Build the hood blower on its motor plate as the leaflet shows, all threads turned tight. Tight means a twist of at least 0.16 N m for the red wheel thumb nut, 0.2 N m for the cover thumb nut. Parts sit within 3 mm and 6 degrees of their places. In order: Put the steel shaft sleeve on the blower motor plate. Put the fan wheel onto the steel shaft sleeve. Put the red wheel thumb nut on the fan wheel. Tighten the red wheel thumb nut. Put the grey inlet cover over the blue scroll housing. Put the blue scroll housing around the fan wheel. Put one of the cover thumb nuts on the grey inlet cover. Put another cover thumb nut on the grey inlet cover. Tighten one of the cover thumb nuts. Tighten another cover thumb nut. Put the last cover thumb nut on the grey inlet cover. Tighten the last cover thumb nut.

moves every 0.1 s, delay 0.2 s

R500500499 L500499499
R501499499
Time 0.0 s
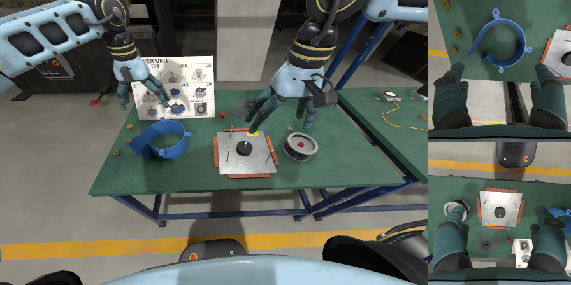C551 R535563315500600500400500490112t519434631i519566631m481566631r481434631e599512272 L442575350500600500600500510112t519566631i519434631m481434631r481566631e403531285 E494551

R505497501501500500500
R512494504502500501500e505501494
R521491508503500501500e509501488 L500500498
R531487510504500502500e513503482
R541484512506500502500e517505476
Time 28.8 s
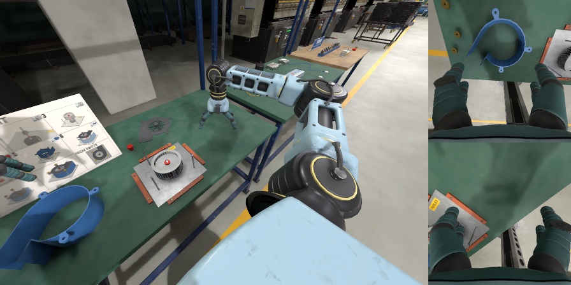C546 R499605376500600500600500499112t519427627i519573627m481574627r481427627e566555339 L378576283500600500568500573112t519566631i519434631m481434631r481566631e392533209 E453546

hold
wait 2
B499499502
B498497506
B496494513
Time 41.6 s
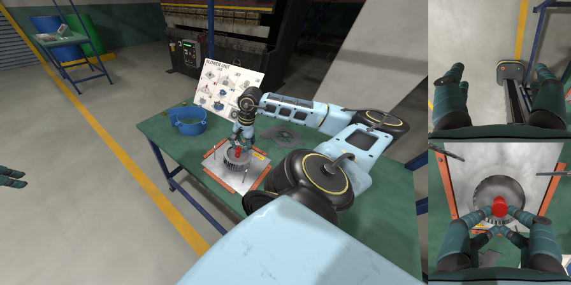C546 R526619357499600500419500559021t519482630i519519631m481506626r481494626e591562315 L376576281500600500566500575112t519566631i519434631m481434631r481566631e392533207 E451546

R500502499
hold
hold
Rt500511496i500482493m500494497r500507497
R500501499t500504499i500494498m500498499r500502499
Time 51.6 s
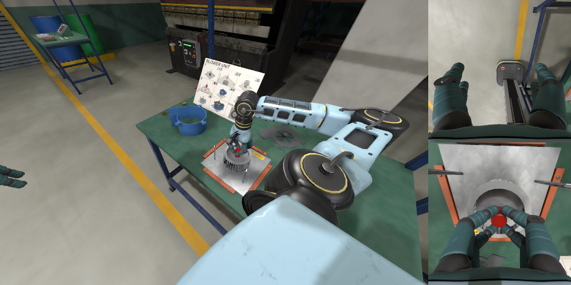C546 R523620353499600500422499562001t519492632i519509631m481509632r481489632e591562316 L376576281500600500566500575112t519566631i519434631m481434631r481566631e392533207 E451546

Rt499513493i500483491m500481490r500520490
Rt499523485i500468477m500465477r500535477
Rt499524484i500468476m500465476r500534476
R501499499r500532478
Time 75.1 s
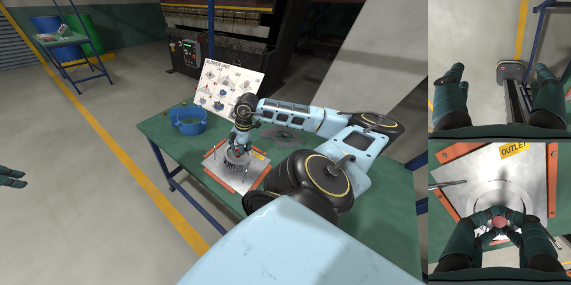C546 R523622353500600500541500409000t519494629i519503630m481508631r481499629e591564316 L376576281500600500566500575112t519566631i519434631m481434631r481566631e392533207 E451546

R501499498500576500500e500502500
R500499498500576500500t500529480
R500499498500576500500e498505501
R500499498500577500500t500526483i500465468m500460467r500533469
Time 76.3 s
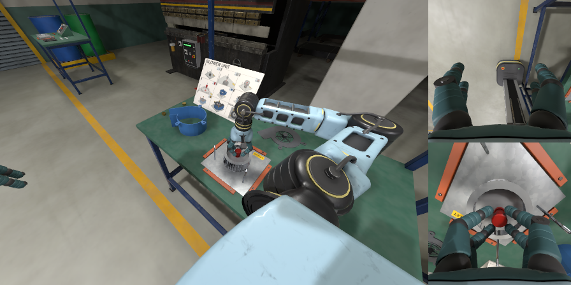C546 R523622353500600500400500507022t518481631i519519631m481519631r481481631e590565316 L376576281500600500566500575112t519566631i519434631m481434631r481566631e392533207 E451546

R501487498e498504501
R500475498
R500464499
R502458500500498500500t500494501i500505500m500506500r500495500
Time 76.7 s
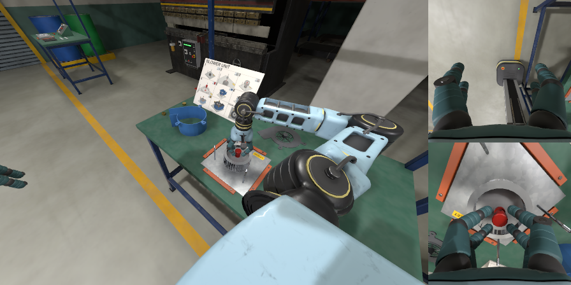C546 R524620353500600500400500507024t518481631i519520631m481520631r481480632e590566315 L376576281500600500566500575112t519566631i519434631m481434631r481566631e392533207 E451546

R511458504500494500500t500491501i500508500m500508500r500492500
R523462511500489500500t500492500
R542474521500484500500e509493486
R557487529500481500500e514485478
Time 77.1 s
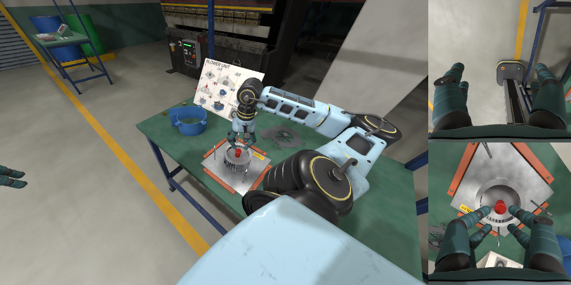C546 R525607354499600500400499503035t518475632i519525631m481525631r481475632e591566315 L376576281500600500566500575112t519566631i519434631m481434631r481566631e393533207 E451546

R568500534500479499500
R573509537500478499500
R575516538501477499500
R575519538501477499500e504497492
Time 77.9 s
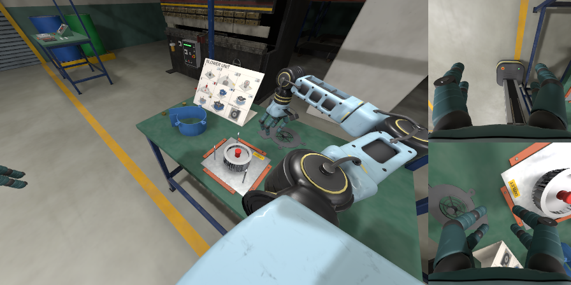C546 R563608375498600499408498461041t518472631i519528631m481528631r481472632e596562306 L376576281500600500566500575112t519566631i519434631m481434631r481566631e392533207 E451546

R568536533502477498500
R561542530502478498500
R545542522502481498500
R529537513502485498500
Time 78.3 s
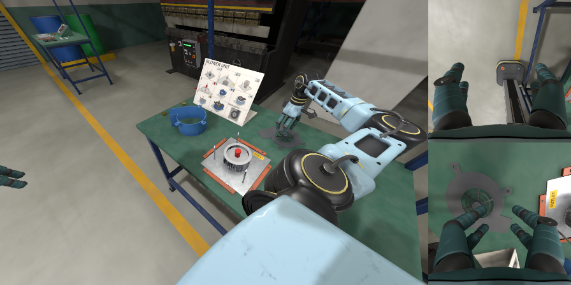C546 R588620388498600499423497437041t518472631i519528631m481528631r481472632e592562313 L376576281500600500566500575112t519566631i519434631m481434631r481566631e392533207 E451546

R516524506
hold
R504504500
hold
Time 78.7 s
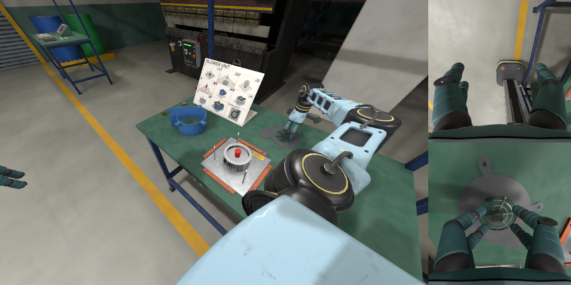C546 R598631393499600499433499426041t518472631i519528631m481528631r481472632e589563318 L376576281500600500566500575112t519566631i519434631m481434631r481566631e392533207 E451546

hold
hold
hold
R499505498
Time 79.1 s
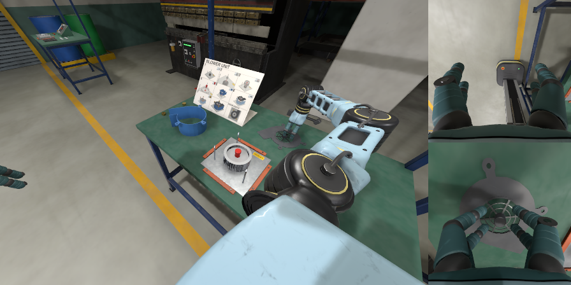C546 R599632393500600500434500425041t518472631i519528631m481528631r481472632e589563318 L376576281500600500566500575112t519566631i519434631m481434631r481566631e392533207 E451546

R499510498500499500500
R499514498
R500515498t500506500i500493500m500493500r500507500
R500512498t500512500i500487500m500487500r500513500
R500508498t500512500r500513500
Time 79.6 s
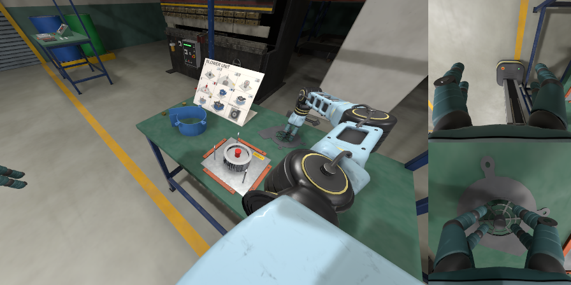C546 R598634393500600500434500425041t518472631i519528631m481528631r481472632e588563319 L376576281500600500566500575112t519566631i519434631m481434631r481566631e392533207 E451546

R500504499t500506500i500494499m500494499r500503499
Rt500507497i500487495m500487495r500514494
Rt500516491i500473485m500470484r500530484
Rt500526484i500461472m500458470r500544470
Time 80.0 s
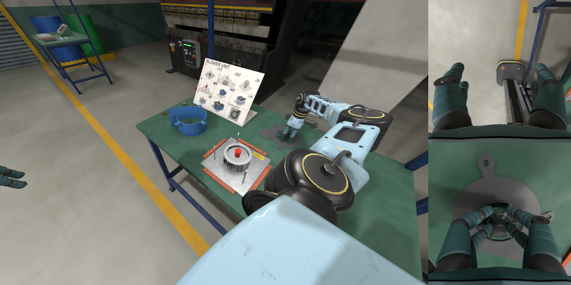C546 R598638393500600500434500424018t518483631i519517631m481519632r481480632e588563320 L376576281500600500566500575112t519566631i519434631m481434631r481566631e392533207 E451546

Rt500523485i500466473m500456467r500545467
R500499498t500516491i500477482m500459471r500543471
Rt500510495i500485490m500465479r500536479
Rt500503498i500493495m500473486r500528486
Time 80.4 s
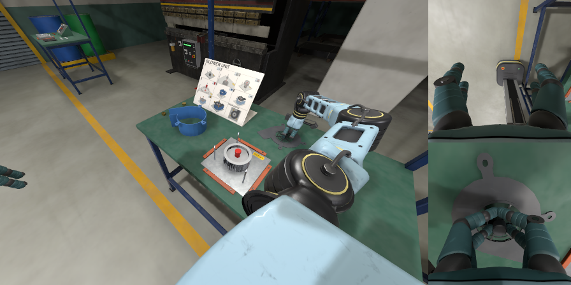C546 R598638393500600500434500424000t518493626i519502624m481517630r481482630e588563320 L376576281500600500566500575112t519566631i519434631m481434631r481566631e392533207 E451546

Rt500497501i500501500m500482492r500520492
Rt500491503i500510504m500491497r500510497
Rt500488504i500516506m500497499r500504499
Rt500495502i500508503m500490497r500510497
Rt500512495i500485492m500471486r500529486
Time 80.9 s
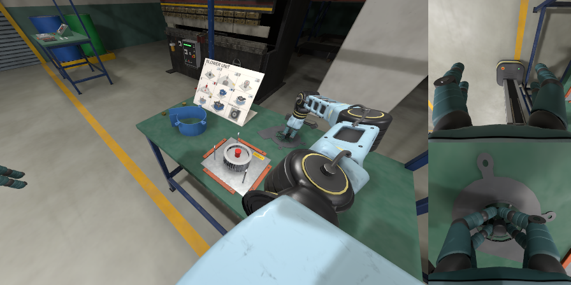C546 R598638393500600500434500424008t518485628i519509627m481519631r481482631e588563320 L376576281500600500566500575112t519566631i519434631m481434631r481566631e392533207 E451546

Rt500526486i500465475m500457471r500543471
Rt500526485i500465473m500455467r500545467
Rt500515491i500478484m500458471r500542471
Rt501509495i500487491m500465478r500536478
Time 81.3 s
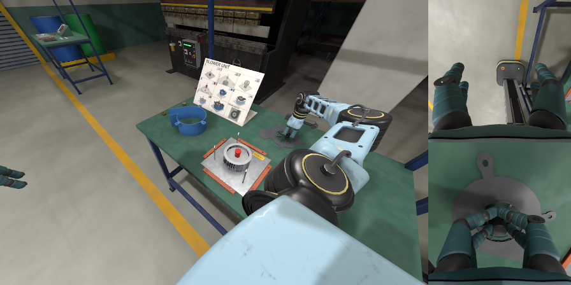C546 R598638393500600500434500424000t518492625i519502623m481518631r481483631e588563320 L376576281500600500566500575112t519566631i519434631m481434631r481566631e392533207 E451546

Rt501503499i500495497m500472486r500528486
Rt500497502i500503502m500481492r500519492
Rt500491504i500512505m500490497r500510497
Rt500487504i500517506m500497499r500504499
R500495499t500493502i500510504m500492497r500508497
R500484499t500511495i500486493m500473487r500527487
R500470498501498500500t500526486i500466477m500458472r500542472e506499492
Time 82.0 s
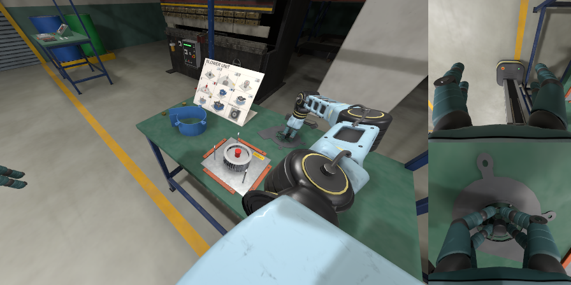C546 R598638393500600500434500424015t519482629i519513628m481519631r481482631e588563320 L376576281500600500566500575112t519566631i519434631m481434631r481566631e392533207 E451546

R499455497501493500500t500527484i500464472m500455467r500545466e507499492
R494443495500486500500t500516490i500477482m500457469r500543468
R487434493500479500500t500509495i500486491m500463477r500537477
R476430488500474500500t500503499i500494497m500470485r500529485
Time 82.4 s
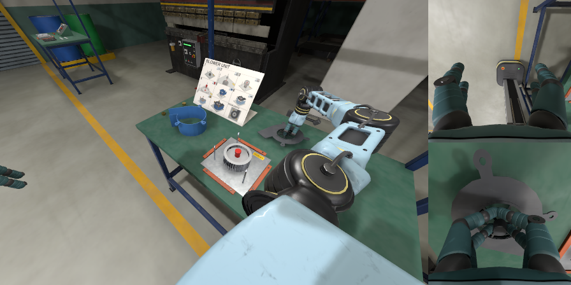C546 R598628393500600500438500422000t519492625i519501622m481518630r481483631e590563316 L376576281500600500566500575112t519566631i519434631m481434631r481566631e392533206 E451546

R463434483500471500500t500497502i500502501m500479491r500521491
R450443477500470500500t500491504i500511505m500488496r500511496e507497488
R439456472500470500500t500487505i500518507m500496499r500503499e507495489
R431468468500469500500t500493503i500511505m500492497r500508497e505494492
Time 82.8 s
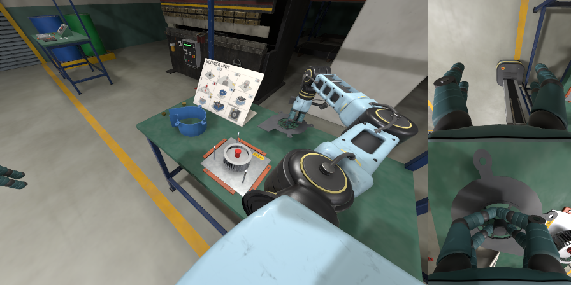C546 R590608389500600500462500408000t519490626i519503623m481518631r481482631e593560312 L376576281500600500566500575112t519566631i519434631m481434631r481566631e392533207 E451546

R426480465499469500500t500510495i500487493m500473487r500527486e503495494
R423488464499469501500t500526486i500466477m500459473r500542472e500498500
R422495463499469501500t500527484i500464473m500455467r500545467e497500506
R422498464499469501500t500517490i500476482
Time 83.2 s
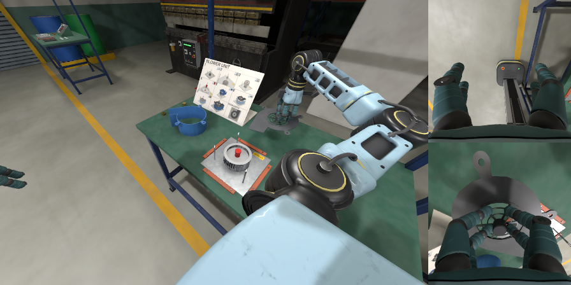C546 R571598382501600501491501400014t518483629i519513628m481518631r481482631e594559310 L376576281500600500566500575112t519566631i519434631m481434631r481566631e392533207 E451546

R423500464499469501500
R428500466498472501500t500517491i500478484
R441500471498477502500i500477484
R457500478499483502500t500518490i500477483
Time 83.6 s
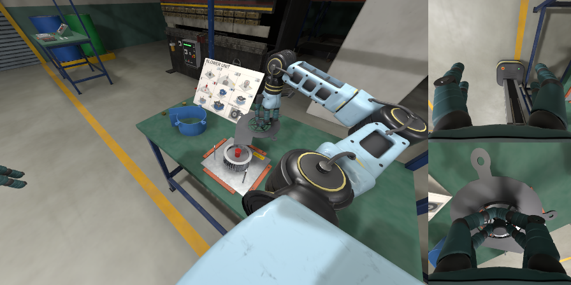C546 R543596370501600502529501404000t518492625i519501622m481517630r481483630e592558314 L376576281500600500566500575112t519566631i519434631m481434631r481566631e392533207 E451546

R475499486499490502500
Rt500514492i500482487m500460473r500540473
R495499496499498501500t500512494i500484490m500463477r500538477
Rt500518489i500477482m500456467r500544467
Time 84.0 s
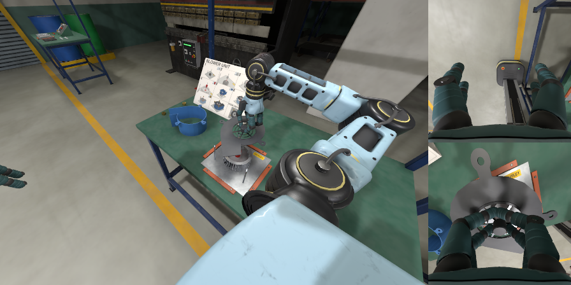C546 R530597363500600501545500411000t518492626i519501623m481517630r481483630e590557318 L376576281500600500566500575112t519566631i519434631m481434631r481566631e393533207 E451546

hold
Ri500476482
Rt500519489
E505500
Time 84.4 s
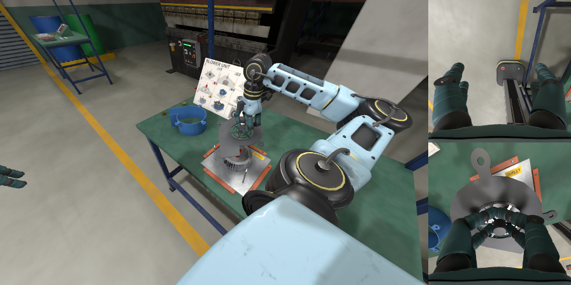C546 R529597363500600500546500411000t518491626i519501623m481517630r481483630e589557318 L376576281500600500566500575112t519566631i519434631m481434631r481566631e392533207 E451546

E522500
E549500
E581500
E611500
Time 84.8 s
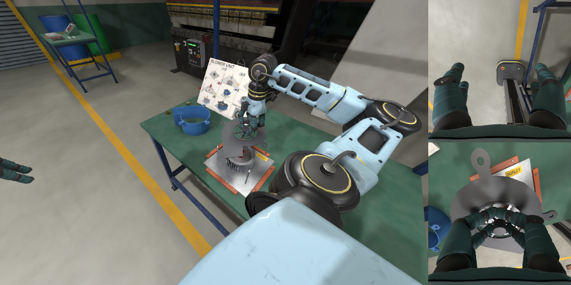C546 R535597361500600500542500409000t518492626i519501623m481517630r481483630e593557313 L379576287500600500570500571112t519566631i519434631m481434631r481566631e391533212 E454546

E634500
Rt500518489i500477482 E647500
Ri500478482 E650500
Rt500517490 E643500
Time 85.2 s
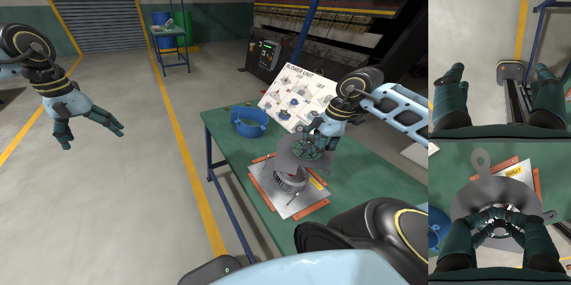C546 R591597328500600500495500400000t518492626i519501623m481517630r481483630e620557259 L418576336500600500595500530112t519566631i519434631m481434631r481566631e394533264 E482546

Rt500516490i500479482 E626500
Ri500480482 E600500
Rt500515490i500481482 E567500
Rt500514490
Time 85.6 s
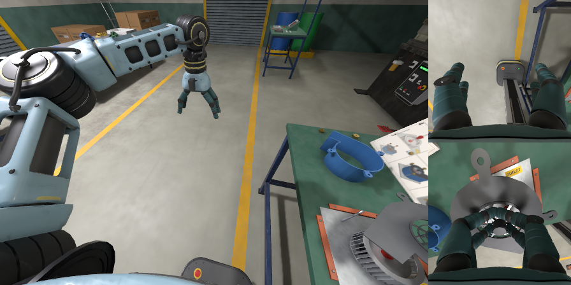C546 R631597251500600500435500424000t518491626i519500622m481517630r481483630e611557178 L498576362500600500594500466112t519566631i519434631m481434631r481566631e435533320 E520546

Rt500513490i500482483
Rt500512491i500483484
Ri500485485
Rt500511493
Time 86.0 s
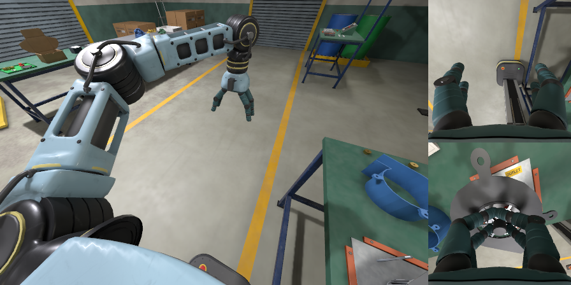C546 R632597234500600500426500433000t518491624i519500621m481517630r481483630e603557164 L514576361500600500589500455112t519566631i519434631m481434631r481566631e446533327 E527546

Ri500486487
hold
Rt500506497i500491493m500462475r500539475 B500501498
Rt500501501i500498499m500469483r500532483 B502502494
Rt500495503i500505503m500477489r500524489 B504504487
Rt500490506i500513507m500486495r500515495 B506506480
